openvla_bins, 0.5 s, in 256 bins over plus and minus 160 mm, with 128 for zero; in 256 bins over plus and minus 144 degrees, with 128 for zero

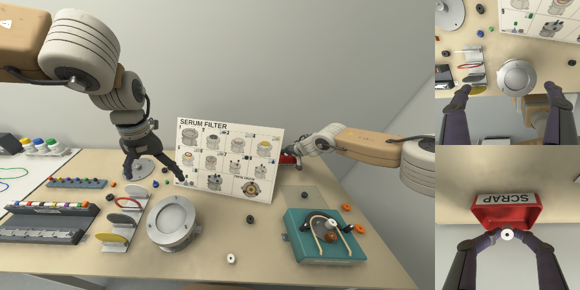R 349 44 737, 6 19 98, -99 -8 8, 15, tips 0 -16 145, 0 15 145. L -175 88 405, 0 78 63, 100 3 -3, 126, tips 0 75 146, 0 -74 147. Base. Camera 553, 0 -78 -63

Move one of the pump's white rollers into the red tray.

128 143 138 128 128 128 0 128 120 132 128 138 134 128 128 128 128 128 128 255 128 128 128 128 128 128 128 128 128
